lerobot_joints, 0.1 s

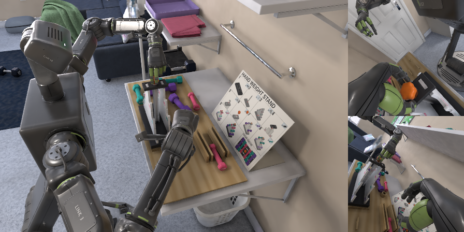R joints 97 78 -78 125 122 -41 -21, 397 -154 359, 22 42 -88, 40 79 47, 35, tips 15 22 124, 24 72 125, 6 72 125, -10 40 66, -21 39 60. L joints 122 63 -110 99 139 -82 -67, 399 250 312, 0 1 -100, 19 98 1, 44, tips 15 -18 124, 24 -76 125, 6 -76 125, -10 -41 59, -22 -41 53. Torso joints 454. Base. Camera 196 -733 953, 22 72 -66, 96 -29 -1
{"right_j1.pos": 96.7, "right_j2.pos": 78.1, "right_j3.pos": -78.0, "right_j4.pos": 125.1, "right_j5.pos": 121.8, "right_j6.pos": -41.4, "right_j7.pos": -21.3, "right_grip.pos": 37, "right_thumb_x.pos": 14.9, "right_thumb_y.pos": 21.9, "right_thumb_z.pos": 124.1, "right_index_x.pos": 24.1, "right_index_y.pos": 71.7, "right_index_z.pos": 125.1, "right_middle_x.pos": 6.0, "right_middle_y.pos": 72.3, "right_middle_z.pos": 125.1, "right_ring_x.pos": -9.7, "right_ring_y.pos": 40.1, "right_ring_z.pos": 66.2, "right_little_x.pos": -21.3, "right_little_y.pos": 39.3, "right_little_z.pos": 59.8, "left_j1.pos": 122.0, "left_j2.pos": 62.9, "left_j3.pos": -110.4, "left_j4.pos": 98.7, "left_j5.pos": 138.7, "left_j6.pos": -81.9, "left_j7.pos": -67.2, "left_grip.pos": 45, "left_thumb_x.pos": 15.4, "left_thumb_y.pos": -17.5, "left_thumb_z.pos": 124.4, "left_index_x.pos": 24.0, "left_index_y.pos": -75.8, "left_index_z.pos": 125.2, "left_middle_x.pos": 5.8, "left_middle_y.pos": -76.4, "left_middle_z.pos": 125.3, "left_ring_x.pos": -10.1, "left_ring_y.pos": -41.2, "left_ring_z.pos": 59.2, "left_little_x.pos": -22.4, "left_little_y.pos": -41.0, "left_little_z.pos": 53.2, "t1.pos": 454.1, "forward.pos": 0.0, "left.pos": 0.0, "turn_left.pos": 0.0}

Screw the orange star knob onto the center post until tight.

{"right_j1.pos": 96.8, "right_j2.pos": 77.9, "right_j3.pos": -77.9, "right_j4.pos": 125.0, "right_j5.pos": 121.8, "right_j6.pos": -41.6, "right_j7.pos": -21.1, "right_grip.pos": 37, "right_thumb_x.pos": 14.7, "right_thumb_y.pos": 21.7, "right_thumb_z.pos": 124.1, "right_index_x.pos": 24.1, "right_index_y.pos": 71.5, "right_index_z.pos": 125.1, "right_middle_x.pos": 6.0, "right_middle_y.pos": 72.0, "right_middle_z.pos": 125.2, "right_ring_x.pos": -9.7, "right_ring_y.pos": 40.1, "right_ring_z.pos": 66.2, "right_little_x.pos": -21.2, "right_little_y.pos": 39.3, "right_little_z.pos": 59.9, "left_j1.pos": 129.9, "left_j2.pos": 70.3, "left_j3.pos": -115.4, "left_j4.pos": 109.4, "left_j5.pos": 128.8, "left_j6.pos": -68.5, "left_j7.pos": -39.9, "left_grip.pos": 46, "left_thumb_x.pos": 15.4, "left_thumb_y.pos": -17.6, "left_thumb_z.pos": 124.3, "left_index_x.pos": 24.0, "left_index_y.pos": -76.4, "left_index_z.pos": 125.1, "left_middle_x.pos": 5.8, "left_middle_y.pos": -76.7, "left_middle_z.pos": 125.2, "left_ring_x.pos": -10.1, "left_ring_y.pos": -40.6, "left_ring_z.pos": 63.8, "left_little_x.pos": -21.8, "left_little_y.pos": -40.4, "left_little_z.pos": 56.1, "t1.pos": 452.6, "forward.pos": 0.0, "left.pos": 0.0, "turn_left.pos": 0.0}
